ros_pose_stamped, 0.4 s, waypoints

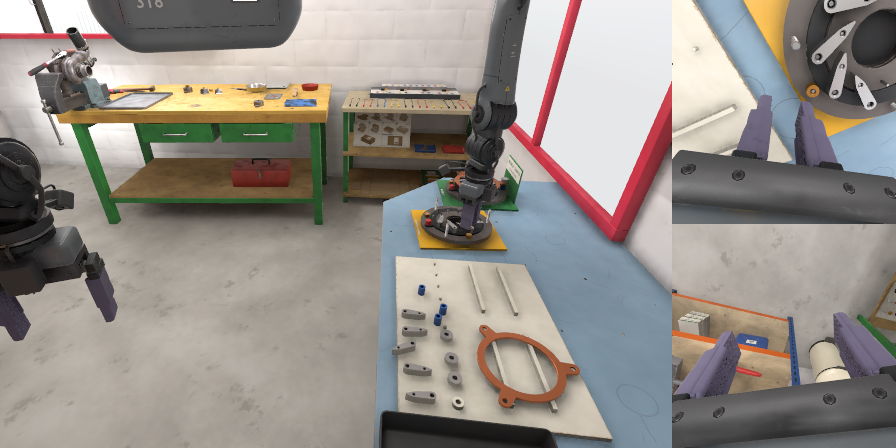R 307 -243 259, 0 0 -100, 0 100 0, 94. L 49 591 103, 0 0 -100, -49 87 0, 26. Base. Camera 753 -5 613, -82 25 -52, 30 95 -1
right_pose: {position: {x: 0.3075, y: -0.2428, z: 0.2589}, orientation: {x: 0.000, y: -1.000, z: 0.000, w: 0.000}}
right_gripper: {position: 0.0940}
left_pose: {position: {x: 0.0490, y: 0.5906, z: 0.1030}, orientation: {x: -0.253, y: 0.968, z: -0.001, w: 0.000}}
left_gripper: {position: 0.0263}
base: {forward: 0.0000, left: 0.0000, turn_left: 0.000}

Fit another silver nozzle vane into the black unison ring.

left_pose: {position: {x: 0.1056, y: 0.5064, z: 0.1021}, orientation: {x: 0.146, y: 0.989, z: 0.000, w: 0.000}}
base: {forward: 0.0003, left: -0.0004, turn_left: 0.000}
